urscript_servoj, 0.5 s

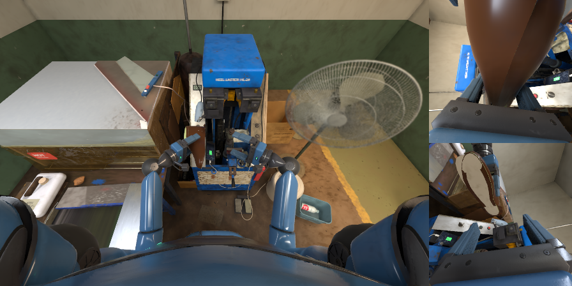R joints 12 -8 124 76 -75 37, 480 -88 1112, 53 84 -9, 17 0 98, 94. L joints 5 -9 120 60 -59 31, 526 88 1064, 70 -68 -21, -10 19 -98, 66. Torso joints 729. Head 0 54. Camera 104 0 1645, 58 0 -81, 0 -100 0
servoj([0.2122, -0.1405, 2.1585, 1.3316, -1.3026, 0.6427]) # right
rq_move(1) # right
servoj([0.0848, -0.1557, 2.1010, 1.0436, -1.0222, 0.5368]) # left
rq_move(77) # left
set_torso([0.729])
set_head([-0.0006, 0.9484])

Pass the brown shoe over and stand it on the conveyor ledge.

servoj([0.2123, -0.1402, 2.1592, 1.3319, -1.3039, 0.6433]) # right
servoj([0.3256, -0.1747, 2.0193, 0.9914, -1.1237, 0.1069]) # left
rq_move(104) # left
set_head([0.0012, 0.9492])
